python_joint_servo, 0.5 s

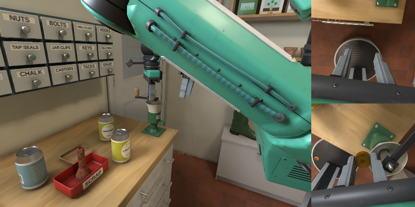R joints 107 27 -92 99 -74 93 -148, 558 -70 202, 0 1 -100, 63 -78 -1, 27. L joints 123 16 -91 117 -67 84 -89, 395 -30 251, 16 -2 -99, -16 -99 0, 42. Torso joints 576. Camera 257 563 412, 38 -87 -33, -91 -41 3
right.servo_j([1.868, 0.477, -1.598, 1.722, -1.296, 1.628, -2.574])
right.gripper.move(0.027)
left.servo_j([2.147, 0.281, -1.581, 2.041, -1.172, 1.465, -1.558])
left.gripper.move(0.042)
torso.move(0.576)

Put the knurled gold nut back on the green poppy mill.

right.servo_j([1.924, 0.590, -1.582, 1.721, -1.256, 1.700, -2.655])
right.gripper.move(0.000)
left.servo_j([2.145, 0.282, -1.583, 2.043, -1.175, 1.463, -1.557])
torso.move(0.577)
